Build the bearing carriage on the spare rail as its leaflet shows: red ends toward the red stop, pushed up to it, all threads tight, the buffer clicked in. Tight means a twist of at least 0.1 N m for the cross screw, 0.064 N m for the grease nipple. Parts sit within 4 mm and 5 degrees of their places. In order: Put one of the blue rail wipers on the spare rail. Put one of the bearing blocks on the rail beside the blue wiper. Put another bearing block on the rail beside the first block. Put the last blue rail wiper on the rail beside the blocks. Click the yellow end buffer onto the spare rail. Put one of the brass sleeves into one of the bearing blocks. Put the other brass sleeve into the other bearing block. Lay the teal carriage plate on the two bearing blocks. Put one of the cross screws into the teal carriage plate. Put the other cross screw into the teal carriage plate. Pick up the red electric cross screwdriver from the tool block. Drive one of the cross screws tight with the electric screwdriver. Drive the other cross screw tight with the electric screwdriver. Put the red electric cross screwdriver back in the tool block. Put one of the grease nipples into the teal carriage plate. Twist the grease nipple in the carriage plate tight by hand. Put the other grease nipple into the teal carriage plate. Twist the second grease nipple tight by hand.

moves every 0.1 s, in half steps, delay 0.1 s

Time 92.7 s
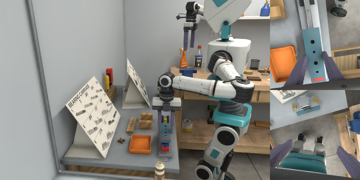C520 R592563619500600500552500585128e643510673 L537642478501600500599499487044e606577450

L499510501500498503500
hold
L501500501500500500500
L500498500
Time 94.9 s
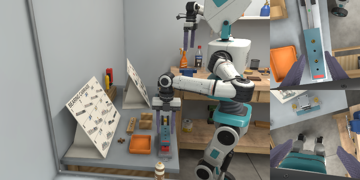C520 R593563619500600500552500585128e643510673 L535638480500600500599500488041e603577450

L430478545
L423490552
L420502552
L420512552
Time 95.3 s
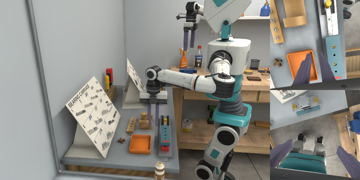C520 R592563619500600500552500585128e643510673 L518636490500600500599499488022e583571454

L421518554
L421518554
L423518552
L427520548
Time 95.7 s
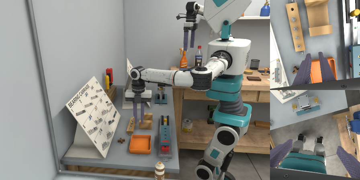C520 R592563619500600500552500585128e643510673 L501640502501600500599499488022e564567464

L447524534
L469524519
L487516507
hold
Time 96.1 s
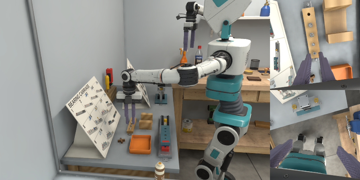C520 R592563619500600500552500585128e643510673 L493644508501600500599499488022e557567470

hold
hold
L499514499
L500528497
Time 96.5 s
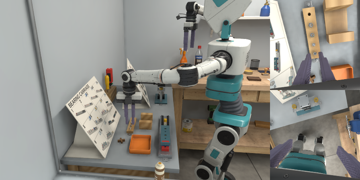C520 R592563619500600500552500585128e643510673 L493646508500600500599500488022e557567470

L501532499
L500528500
L500518500
hold
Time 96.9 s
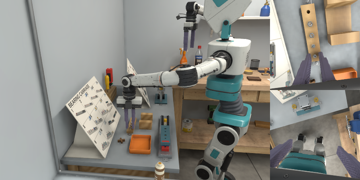C520 R592563619500600500552500585128e643510673 L493651508500600500599500488022e556568471

hold
L501500499500500500478
hold
L500500500
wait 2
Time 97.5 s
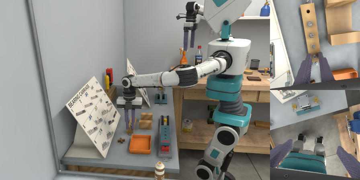C520 R592563619500600500552500585128e643510673 L493652507500600500599500488010e556568470

hold
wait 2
L500478500
L503454497
L522440479
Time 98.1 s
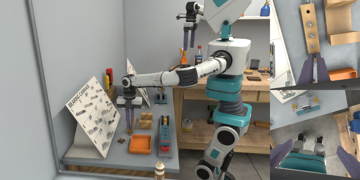C520 R592563619500600500552500585128e643510673 L493648507500600500599500488009e557567470

L545438457
L563454442
L573472432e580518450
L576484426e587528455
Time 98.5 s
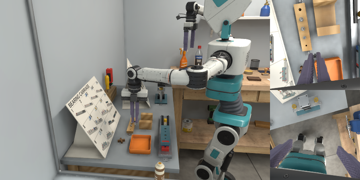C520 R592563619500600500552500585128e643510673 L504637497499600500599501488009e572569459

L579490426e590528461
L579494426e590528469
L579494426
L578492428
